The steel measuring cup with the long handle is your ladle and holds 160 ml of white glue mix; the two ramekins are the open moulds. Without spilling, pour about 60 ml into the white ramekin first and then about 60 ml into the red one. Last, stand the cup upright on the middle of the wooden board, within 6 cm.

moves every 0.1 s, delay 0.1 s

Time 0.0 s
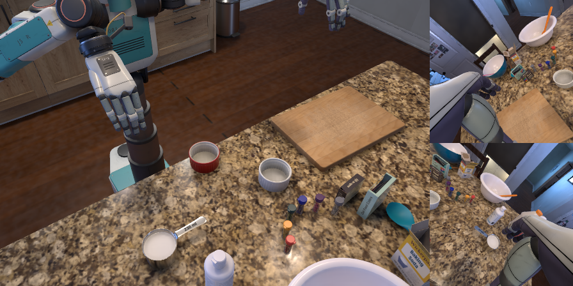C545 R451621392500600500556500417093t515490622i521603619m504605623r487605619l472601598e362607401 L565602464500600500444500583093t515510622i521397619m504395623r487394619l472398598e547605549

hold
R501502497500502500500
R502507492500504500500
R505514485500508500500
R507522476500513500500
R510530468500518500500
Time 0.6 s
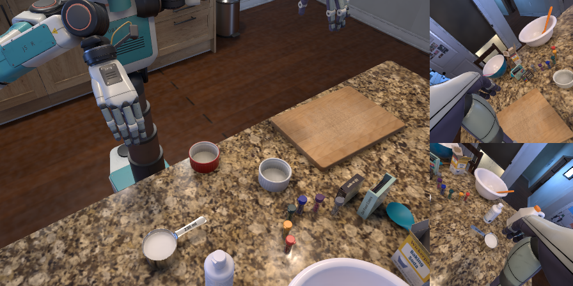C545 R453625387500600500548500412093t515490622i521603619m504605623r487605619l472601598e364608401 L565602464500600500444500583093t515510622i521397619m504395623r487394619l472398598e547605549

R512535461500521500500
R513538458499523500500
R513538458499523500500
R513538458499523500500e528513499 L499499501
R513539458499523499500e532512500
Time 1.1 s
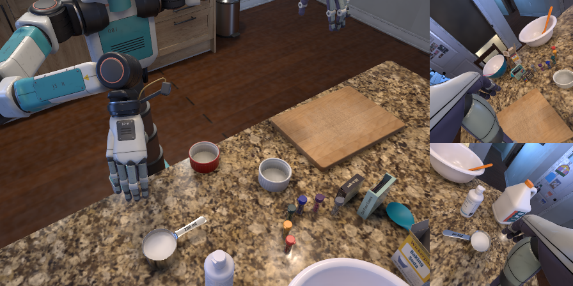C545 R460647363500600501505501400093t515490622i521603619m504605623r487605619l472602598e378617399 L565602464500600500444500583093t515510622i521397619m504395623r487394619l472398598e547605549

R512536461499522500500e533512502
R511531466499519500500e534510503
R509523474499514500500
R506515483499510499500
R503508490499505499500
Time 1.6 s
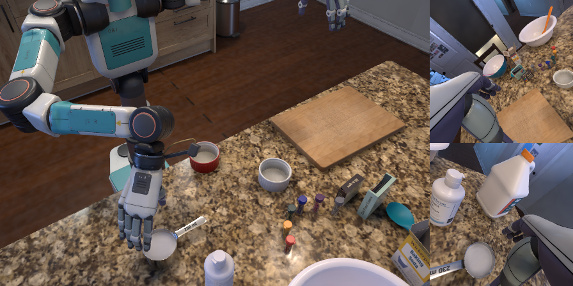C545 R465662347500600501474501403093t515490622i521603619m504605623r487605619l472602598e394622400 L565602464500600500444500583093t515510622i521397619m504395623r487394619l472398598e547605549

R501503496499502500500
hold
hold
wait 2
R499499501
R499498501
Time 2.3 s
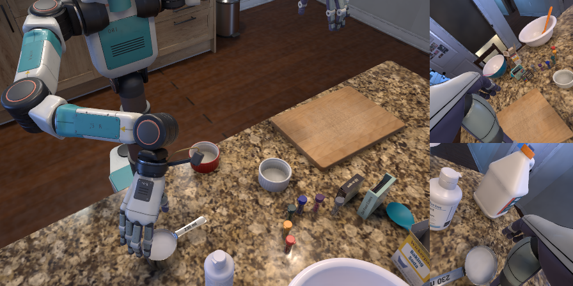C545 R466663346500600500472500404093t515490622i521603619m504605623r487605619l472602598e395622401 L565602464500600500444500583093t515510622i521397619m504395623r487394619l472398598e547605549

hold
hold
R500500500
R500503500
R500508501
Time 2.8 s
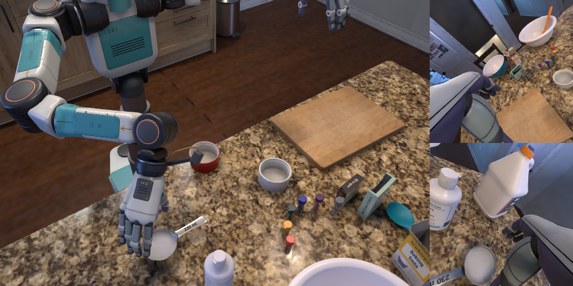C545 R466663346500600500472500404093t515490622i521603619m504605623r487605619l472602598e395622401 L565602464500600500444500583093t515510622i521397619m504395623r487394619l472398598e547605549

R500516501
R500523501
R500529501501500499500
R500531500
R500530500e501511502
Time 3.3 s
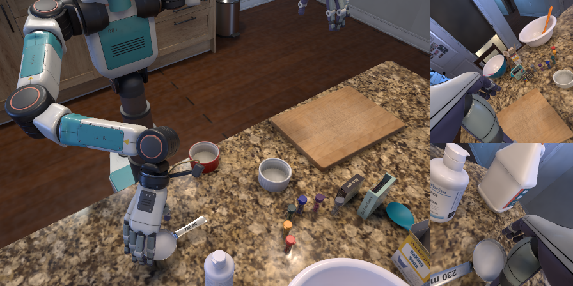C545 R466675346500600501472501404093t515490622i521603619m504605623r487605619l472602598e395627401 L565602464500600500444500583093t515510622i521397619m504395623r487394619l472398598e547605549

R500526501
R500517501
R500511500
hold
hold
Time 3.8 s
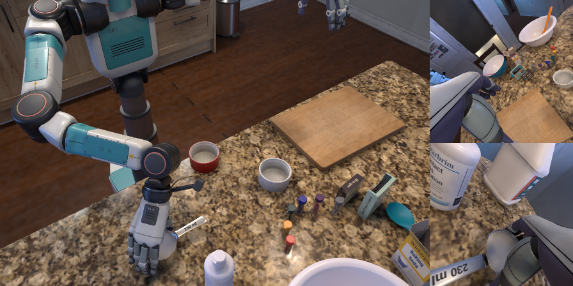C545 R466686346500600501472501404093t515490622i521604619m504605623r487605619l472602598e396632402 L565602464500600500444500583093t515510622i521397619m504395623r487394619l472398598e547605549

hold
Rt500503500i500497501m500497500r500497500l500498501
Rt500507500i500494502m500493500r500493500l500495503
Rt500510500i500491503m500490500r500490500l500493504
Rt500511500i500502499m500489500r500490500l500493503
R499500501t500511500m500489500r500490500l501493503
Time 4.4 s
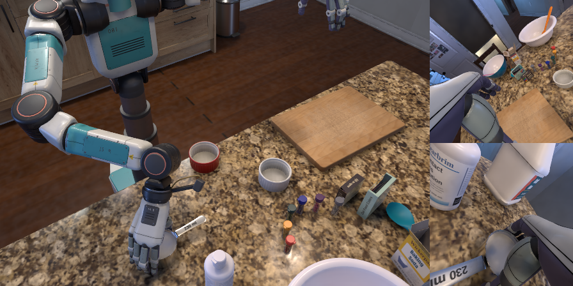C545 R466686346501600501472501404087t515497622i521599621m504599623r488598620l472597601e396632402 L565602464500600500444500583093t515510622i521397619m504395623r487394619l472398598e547605549

Rt500504500m500489500r500489500l501493503
Rt500497500m500489500r500489500l500494502
Rt500503500i500497501m500499500r500503500l500501500
Rt501518500i500491503m500499500
Rt501532497i499486503m500497499
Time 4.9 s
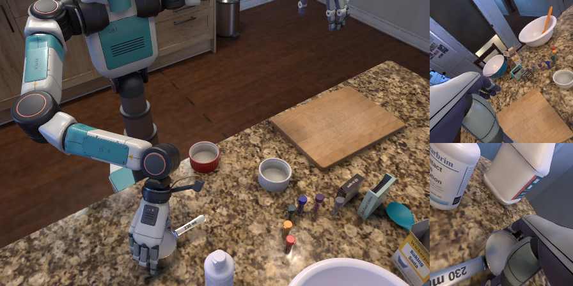C545 R466686346501600501472501404078t515502622i521602620m504587623r488587620l472589604e396632402 L565602464500600500444500583093t515510622i521397619m504395623r487394619l472398598e547605549

R500496500t501532496i499486503m500492499
R500491500t502531495i499485503m500489499
R503482502501500500500i500487503m501488499r500498500l500499500
R506472505501501500500
R513466511500503500500m501490499
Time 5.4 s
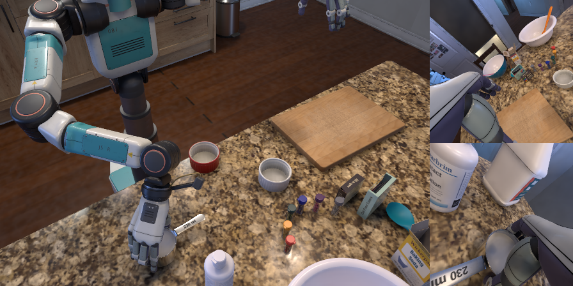C545 R466682346500600501472501404073t514505623i521598621m503588623r488591620l472591604e396631402 L565602464500600500444500583093t515510622i521397619m504395623r487394619l472398598e547605549

R522466518500504500500
R532473526500504500500e531486506
R539485530500504501500e538490511
R542495532500504501500e542497516
R542501533500505500500t503532495i498488502e543500519
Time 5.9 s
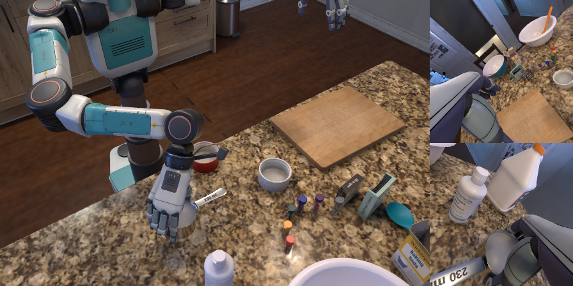C545 R480668357500600502466502406073t514505623i522598621m504587623r488590620l472590604e409624404 L565602464500600500444500583093t515510622i521397619m504395623r487394619l472398598e547605549

R539509531500505500500e540503522
R534521528500504500500e537508523
R526529521500504500500
R516531513499503499500
R508526507499502499500
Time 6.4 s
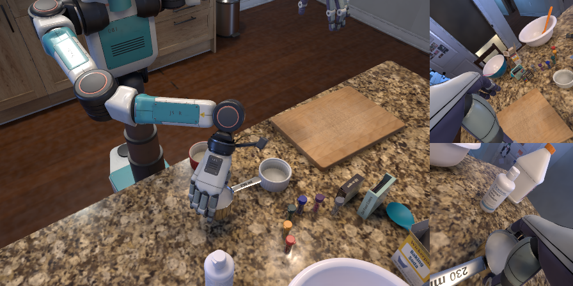C545 R501678373500600502457501410073t515505623i521598621m504587623r488589620l472590604e432629418 L565602464500600500444500583093t515510622i521397619m504395623r487394619l472398598e547605549

R503516503
R502508501
R501504501
R500502501
hold
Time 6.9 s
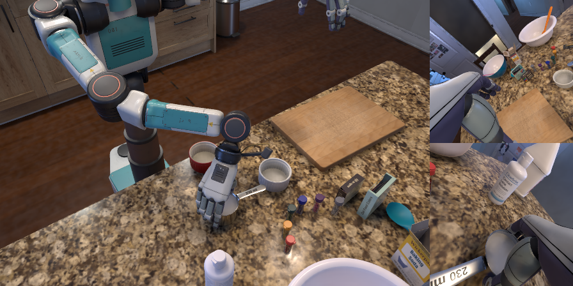C545 R502685374500600501456501410073t515505623i521598621m504587623r488589620l472590604e434632420 L565602464500600500444500583093t515510622i521397619m504395623r487394619l472398598e547605549

hold
R500501501t501517499i500494502m500495500
Rt499500500i500499500m501500500
Rt500499500i500501500m500501500r500501500
Rm500501500l500501500
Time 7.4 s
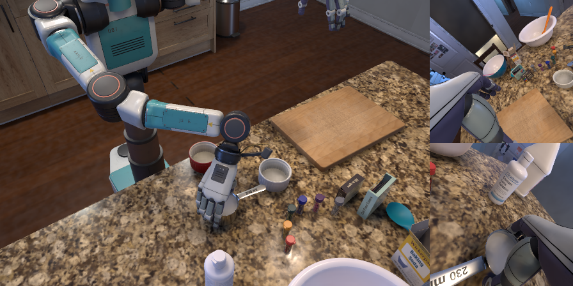C545 R502686374501600501456501410075t515504623i521599621m504588623r488589620l472590604e434632420 L565602464500600500444500583093t515510622i521397619m504395623r487394619l472398598e547605549

Rt500501500i500501500m500501500r500502500
Rt501500500m500502500r500502500l500502499
Rt500496500i500504499m500505500r500506500l500504498
Rt501490500i500504499m500511500r500509500l500507497
Rt500489500i500504499m500513500r500508500l500508497
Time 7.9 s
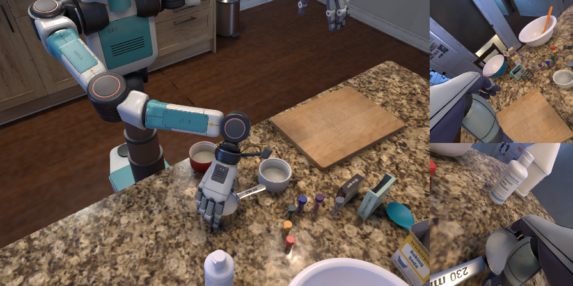C545 R502686374501600501456501410083t515500622i521602619m504592623r487594620l472594602e434632420 L565602464500600500444500583093t515510622i521397619m504395623r487394619l472398598e547605549

Ri500501500m500511500r500507500l500506497
hold
hold
R499495500i500499500r500503500l500501499 L498501497500501500500
R499488500 L494505492500502500500
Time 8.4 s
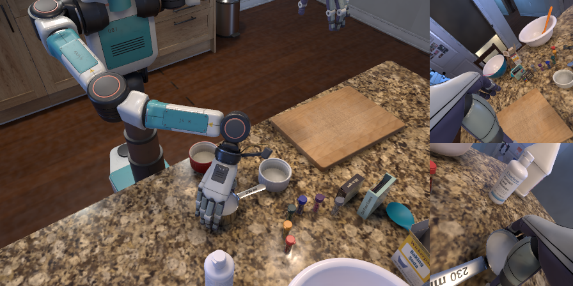C545 R502686374500600501456501410093t515490622i521604619m504605623r487603620l472601599e433632420 L565602464500600500444500583093t515510622i521397619m504395623r487394619l472398598e547605548

R500476500 L487511482500505500500
R500462500 L481517472500508500500
R495452500501496500500e490475487 L475523464500510500500
R487447501501489500500 L471527459500511500500
R474451503500484500500 L469528456500512500500
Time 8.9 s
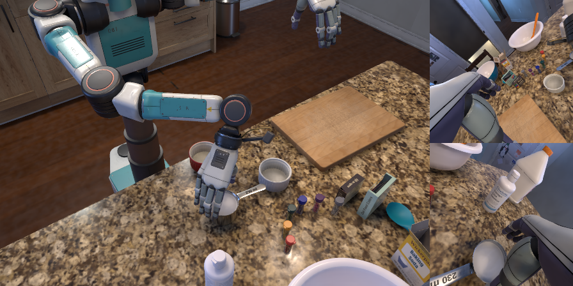C545 R501667374501600501461502408093t515490622i521603619m504605623r487606620l472601598e428622414 L556611450500600500456500590093t515510622i521397619m504395623r487394619l472398598e548609539

R460464507500481500500 L469527456500512500500
R449475509501480500500 L469527456499512500500
R443481509501480500500e429496476 L469528455499512500500e496510467
R441483510501480501500 L469529455499513500500e494509467
R441484511501479501500 L469528455499513500500
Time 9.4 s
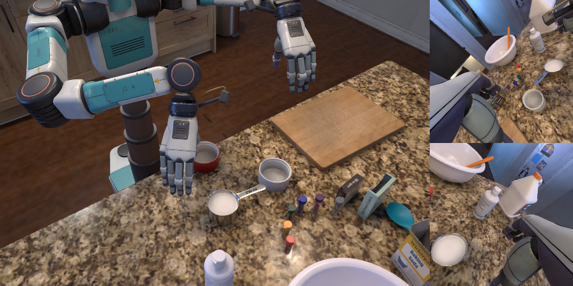C545 R477651378501600501495501400093t515490622i521603619m504605623r487606620l472601598e392619400 L539627425500600500478500597093t515510622i521397619m504395623r487394619l472398598e546614521

R444484510501480500500 L469528455500512500500
R449486509501482500500 L469529455500512500500
R458488507501485501500 L469530455499512500500
R471492505501490501500 L470530456499512500500
R484496503500494500500 L471531456499512500500
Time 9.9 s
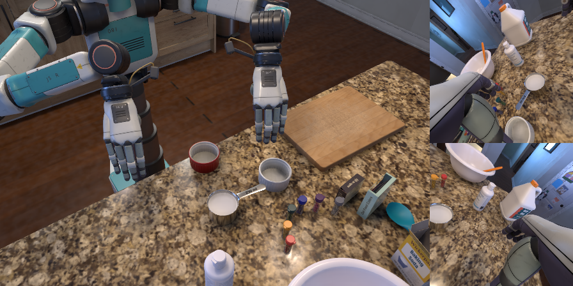C545 R452644383500600501526501403093t515490622i521603619m504605623r487606620l472601598e365618400 L523642403500600501499499600093t515510622i521397619m504395623r487394619l472398598e539620503

R493499502 L471532456499513500500
L472530458499512500500
L475527463499510499500e472507467
L480523470499509499500e475503473
L486516479499506500500
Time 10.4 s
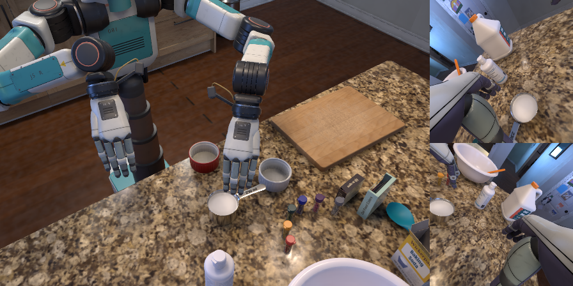C545 R448643384500600501531501405093t515490622i521603619m504605623r487606620l472601598e360618401 L507658380500600501521499598093t515510622i521397619m504395623r487394619l472398598e524626482

L492509488499503500500
hold
hold
L500499501500500500500
hold
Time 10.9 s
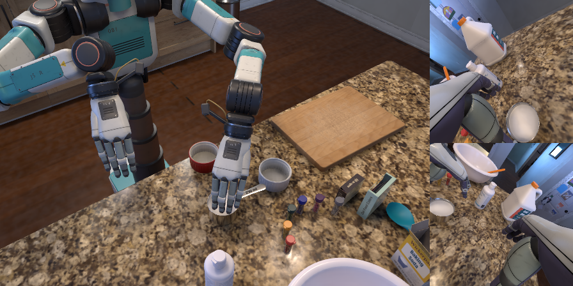C545 R448643384500600501531501405093t515490622i521603619m504605623r487606620l472601598e360618401 L503663374500600500527500596093t515510622i521397619m504395623r487394619l472398598e519627477

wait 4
R500499500 L500499501
hold
hold
L500499500
hold
L500503500
L500507501
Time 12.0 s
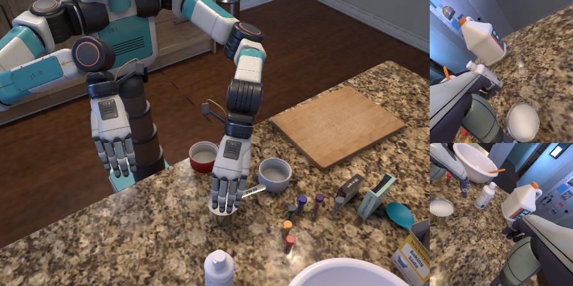C545 R448643383500600501531501405093t515490622i521603619m504605623r487606620l472601598e360617401 L503663374500600500527500596093t515510622i521397619m504395623r487394619l472398598e519627477

L500515502
L500521501
L500528501
L500532501
L500530501
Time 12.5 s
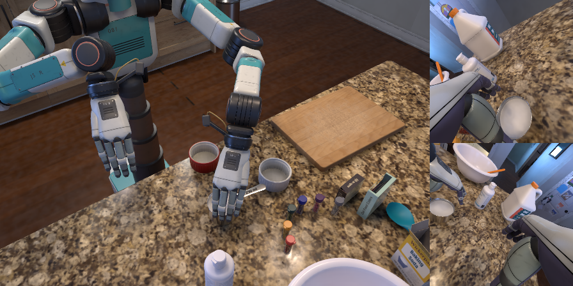C545 R448643383500600501531501405093t515490622i521603619m504605623r487606620l472601598e360617401 L503676374500600500528500596093t515510622i521397619m504395623r487394619l472398598e518634478

L500526500
L500518500
L500511500
L500505501
hold
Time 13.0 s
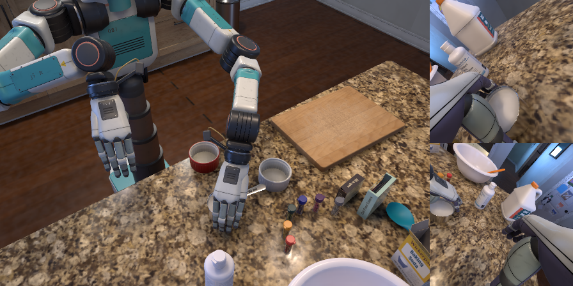C545 R448643383500600501531501405093t515490622i521603619m504605623r487606620l472601598e360617401 L503685374500600500528500596093t515510622i521397619m504395623r487394619l472398598e516639478

hold
Lt500499500i500501500m500501500r500501500l500501501
Lt500495500i500504501m500505500r500505500l500503502
Lt500492500i500507502m500508500r500508500l500506503
Lt500490500i500509503m500510500r500510500l500507504
Lt500489500i500501500m500511500r500510500l501508504
Lt500489500i500494498m500511500r500511500l501507503
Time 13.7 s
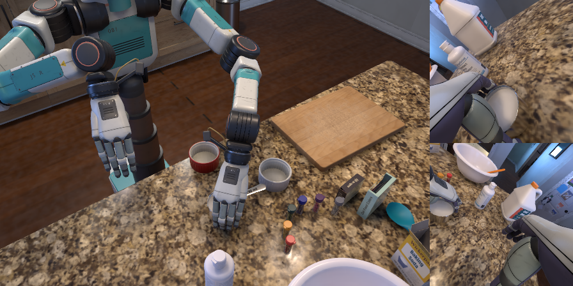C545 R448643383500600501531501405093t515490622i521603619m504605623r487606620l472601598e360617401 L503685374500600500528500596084t515502622i521402621m504403623r488403620l472404601e516639478

Lt500499500m500511500r500511500l500507503
Lt500502500m500511500r500511500l500508503
Lt500497500i500503501m500501500r500497500l500498499
Lt501482500i500509503m500501500
Lt501469497i499514503m500503499
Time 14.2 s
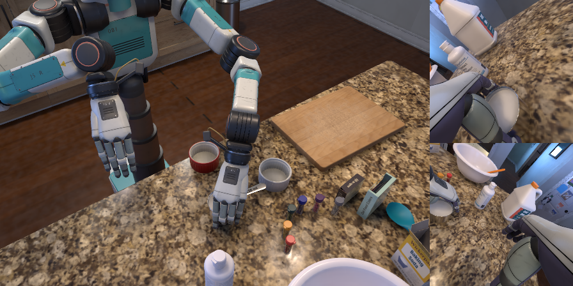C545 R448643383500600501531501405093t515490622i521603619m504605623r487606620l472601598e360617401 L503685374500600500528500596078t515499622i521397619m504415623r488417620l472414605e516639478

Lt501468496i499514503m500508499
Lt502468495i499515503m500511498
L500496500501500500500m500512499r500502500l500502501
L501490501502500499500
L503480502m501510499
